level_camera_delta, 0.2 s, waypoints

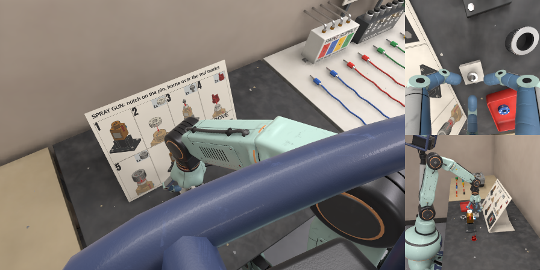R -22 718 316, 0 100 0, -25 0 -97, 44, tips 0 -30 133, 26 15 132, -26 15 133. Camera 772, 2 82 57, 100 -2 0

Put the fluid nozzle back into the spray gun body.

R500511500500500500494t500503500i498498500m503498500
